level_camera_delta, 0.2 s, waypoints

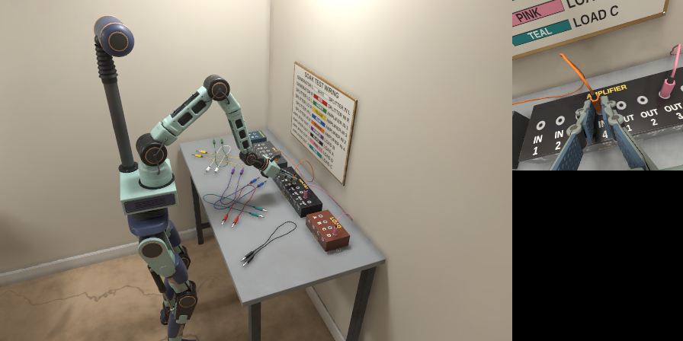R 174 1004 1510, 76 59 28, 34 0 -94, 14. Base. Camera 1098, 0 54 84, 100 0 0

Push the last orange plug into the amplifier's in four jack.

R497520500500500502486 B500500500
